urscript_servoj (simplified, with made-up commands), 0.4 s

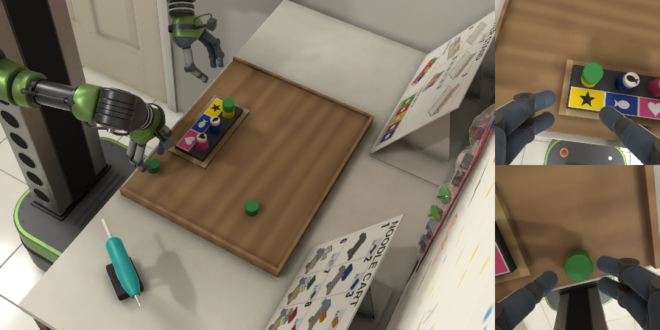R joints -7 -17 116 38 -86 109, 362 -115 62, 0 1 -100, -18 -98 -1, 37, tips 0 -28 146, 12 27 146, -12 27 146. L joints -7 -33 134 39 -68 84, 367 132 142, 52 1 -86, 5 -100 2, 42, tips 0 30 146, 12 -29 147, -12 -29 147. Torso joints 697. Base. Camera 962 -787 1201, -28 54 -80, 87 50 3
right: servoj([-0.1268, -0.2943, 2.0212, 0.6678, -1.4971, 1.9078])
right: rq_move(179)
right: set_thumb([0.000, -0.028, 0.146])
right: set_index([0.012, 0.027, 0.146])
right: set_middle([-0.012, 0.027, 0.146])
left: servoj([-0.1186, -0.5813, 2.3395, 0.6766, -1.1905, 1.4697])
left: rq_move(170)
left: set_thumb([0.000, 0.030, 0.146])
left: set_index([0.012, -0.029, 0.147])
left: set_middle([-0.012, -0.029, 0.147])
set_torso([0.697])
set_base([0.000, 0.000, 0.0000])

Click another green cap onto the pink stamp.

right: set_thumb([0.000, -0.027, 0.146])
right: set_index([0.012, 0.026, 0.146])
right: set_middle([-0.012, 0.026, 0.146])
left: servoj([0.0056, -0.7050, 2.3170, 0.8463, -1.1448, 1.0500])
left: rq_move(171)
left: set_thumb([0.000, 0.029, 0.145])
left: set_middle([-0.012, -0.030, 0.147])
set_base([0.000, 0.000, 0.0001])
